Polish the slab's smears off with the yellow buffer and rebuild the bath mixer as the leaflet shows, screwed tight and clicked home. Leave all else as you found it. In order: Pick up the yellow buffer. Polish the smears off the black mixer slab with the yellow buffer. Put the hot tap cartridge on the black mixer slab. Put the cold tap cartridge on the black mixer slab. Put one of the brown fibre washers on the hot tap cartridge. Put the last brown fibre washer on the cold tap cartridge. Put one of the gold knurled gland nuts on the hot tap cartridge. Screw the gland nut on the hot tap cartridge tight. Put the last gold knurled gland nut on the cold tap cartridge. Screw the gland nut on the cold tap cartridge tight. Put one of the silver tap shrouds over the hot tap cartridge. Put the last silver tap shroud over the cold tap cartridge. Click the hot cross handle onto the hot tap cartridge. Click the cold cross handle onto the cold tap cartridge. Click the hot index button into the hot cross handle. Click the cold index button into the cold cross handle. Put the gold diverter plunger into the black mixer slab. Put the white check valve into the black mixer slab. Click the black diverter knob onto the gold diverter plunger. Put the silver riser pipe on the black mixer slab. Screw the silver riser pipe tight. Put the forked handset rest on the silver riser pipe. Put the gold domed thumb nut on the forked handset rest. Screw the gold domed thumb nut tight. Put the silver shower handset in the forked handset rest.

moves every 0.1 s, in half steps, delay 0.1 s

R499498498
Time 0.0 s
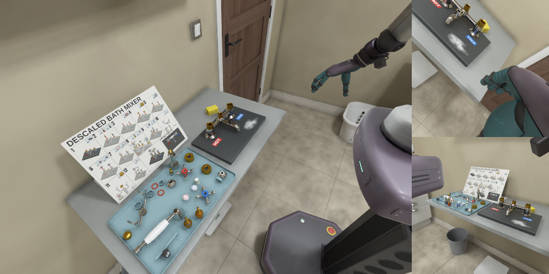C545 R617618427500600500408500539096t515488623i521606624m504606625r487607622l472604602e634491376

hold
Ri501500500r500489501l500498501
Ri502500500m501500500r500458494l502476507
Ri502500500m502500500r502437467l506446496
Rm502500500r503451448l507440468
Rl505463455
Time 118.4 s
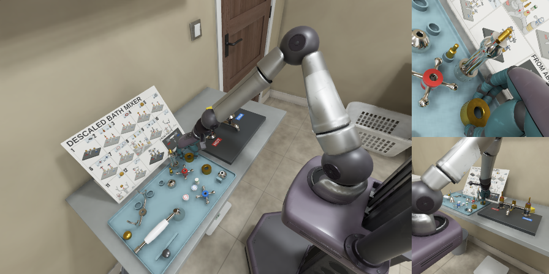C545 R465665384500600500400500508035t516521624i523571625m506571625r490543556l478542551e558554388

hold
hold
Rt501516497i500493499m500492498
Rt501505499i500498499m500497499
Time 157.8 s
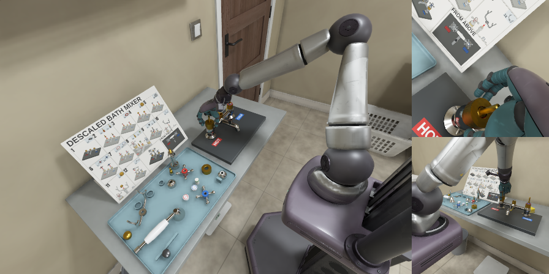C545 R489645416502600501403502525049t515515624i524579626m506579625r490540566l478539560e590550391

R502492504498378503500t500505500i500494500m500495500
R502496501499366502500
R503500500499382502500t500505500i500494500m500495500e446630557
R501500498499422502500t500504500i500494500m500495500
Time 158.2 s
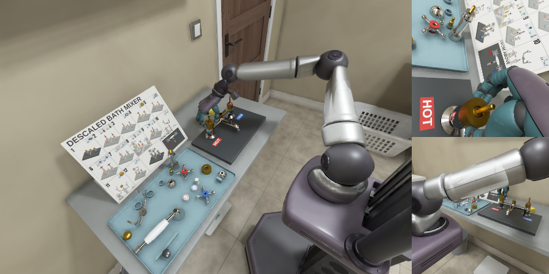C545 R489644417501600501410501456040t515519624i524573626m506574625r490540566l478539560e599582412

Rt500504500i500498500m500495500
Rt500499500m500495500
Rt501510498i499492498m500496498r500500499l501500499
Rt502521495i499487497m500491496r500500497l501500497
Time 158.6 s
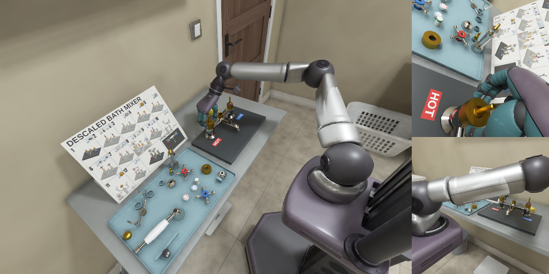C545 R489644417500600500424500435037t515520625i524573626m506571626r490540566l478539560e593591416

R501500498500508500500t503529491i498483496m500487495
R502498497500550500500r500500497l501500497
R502498497500596500500t503528491i498483495m500486495r500500497l501501497
R502498497500622500500e548364438
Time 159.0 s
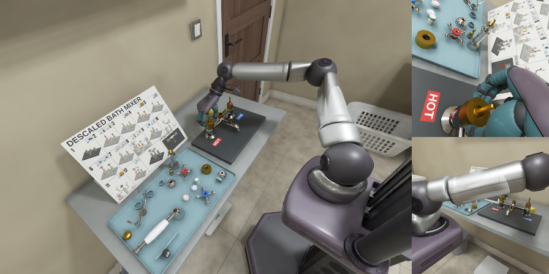C545 R489644417500600500415500447034t515522624i524571626m506570625r490540562l479539556e595590415

R502498497502626501500r500500497l500500498
R502500494502618501500l500500498
R502500494502610501500i497484496r500501497l500500498
R502502494500604503500e383336344
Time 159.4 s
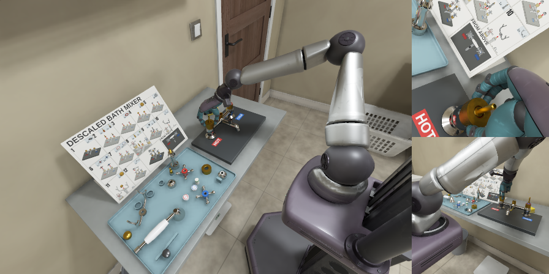C545 R489644417501600500401501515033t513522624i525570625m506570625r490540559l479540553e598564402

R502500497500600503500
R502500497500598503500t507529491r500501499l500501499
R502498497502598501500
R502498497502602501500e403472410
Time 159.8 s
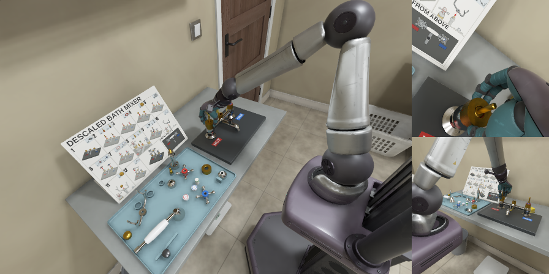C545 R489645417500600499426501567033t512522624i525570625m506570625r490541557l479540552e578540377

R500498497500618500500t507528492r499501499l500501499
R500498497502634501500
R500498497503646500500
R498498496503640500500t504521495i497488497m499491497
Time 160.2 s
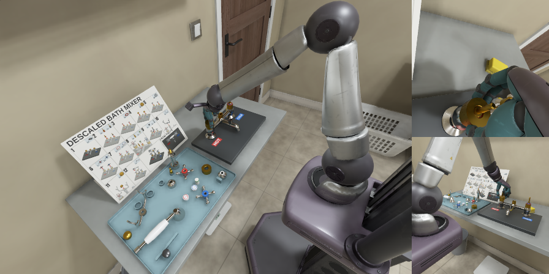C545 R489644417499600499486501599033t514522624i525570626m506570625r490542556l478541551e563537365

R498498496501600498500t501506499i499497499m500497499
Rt500499500i500502500m500502500
Rt501497500i501503500m501503500
Rt501495500i501505500m500505500r500500501l500500501
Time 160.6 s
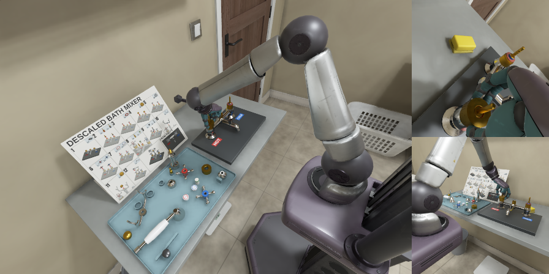C545 R489644417499600500539500592037t513520624i525573626m506572625r490542556l478541551e550542365

Rt501493500i500507500m500507500r500500502l501498503
Rt501496500i499505500m500507500r500498506l501498505
Ri499502500m500502500r500499504l500499503
R503498500500490500500l500500502e508498506
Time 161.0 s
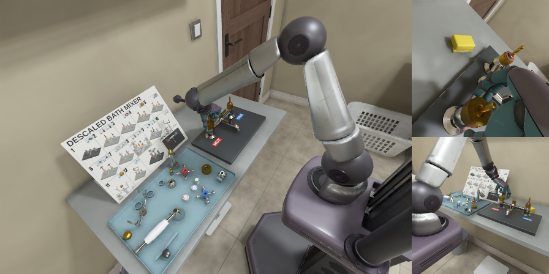C545 R488644417500600500539500592050t515515624i525579626m506580625r490541560l478540555e549543365

R503498500500446500500i499499500r500500502l500500502e538482499
R504498501500400500500
R506498499500364500500t500501500r500500502
R504498498500356500500r500500502l501500502
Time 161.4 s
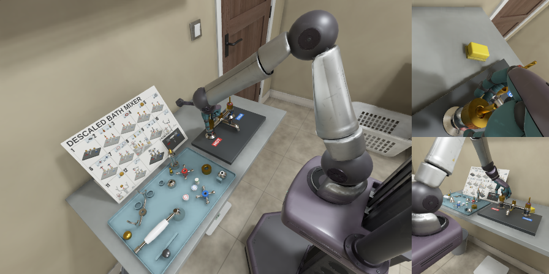C545 R488644417500600500506500600049t515515624i524578626m506579625r490541563l478539557e554540365

R502500497502368501500r500500502e586484523
R504500498502384501500r500500502
R503500500502396501500l500500501
R502498501500402503500
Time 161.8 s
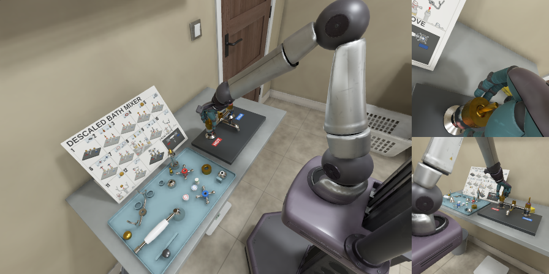C545 R489645416501600500436501577049t515515624i524578626m506579625r490541565l479539559e569536368

R500496503500402503500e636594651
R502492504499402504500r500499501
R504490505499396504500
R504488505498390503500
